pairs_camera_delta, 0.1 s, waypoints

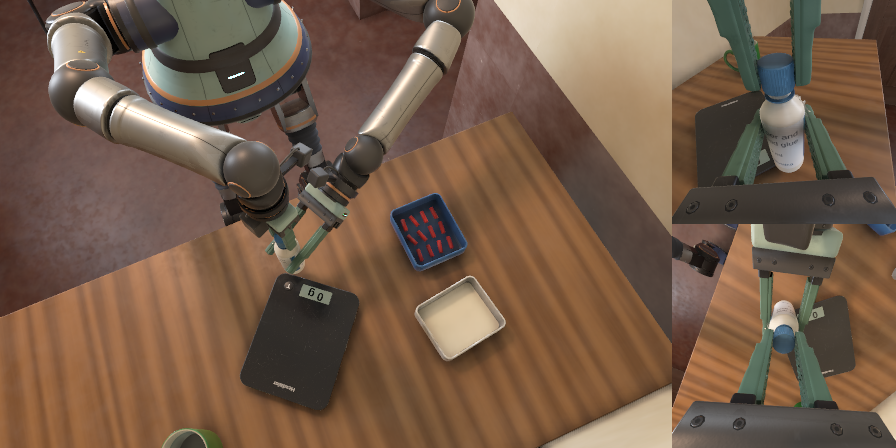R -87 21 811, 7 39 92, 74 60 -30, 24. L -94 59 870, -62 78 9, -73 -61 31, 41. Camera 937, -6 -38 -92

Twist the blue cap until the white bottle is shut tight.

R: position x=+0 y=+1 z=+2 rotation rx=+1.6 ry=+10.4 rz=+25.0 grip=-24 | L: position x=+1 y=-1 z=-1 rotation rx=+0.0 ry=-0.2 rz=+0.0 grip=-6
